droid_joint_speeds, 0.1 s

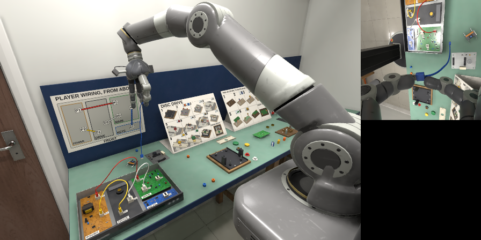R joints -13 46 5 49 -46 132 -29, 639 187 1179, -35 1 -94, 94 -4 -35, 15, tips 0 -23 158, 30 115 165, 0 15 159, -30 110 167. Torso joints 802. Base. Camera -64 403 1380, 82 -44 -37, -49 -87 -5

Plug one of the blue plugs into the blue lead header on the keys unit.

[-0.12, 0.12, 0.00, -0.20, -0.04, 0.10, 0.06, 1.00, 0.000, 0.000, 0.000, 0.000, 0.000, 0.000, 0.000, 0.000, 0.000, 0.000, 0.000, 0.000, 0.000, 0.000, 0.000, 0.00]
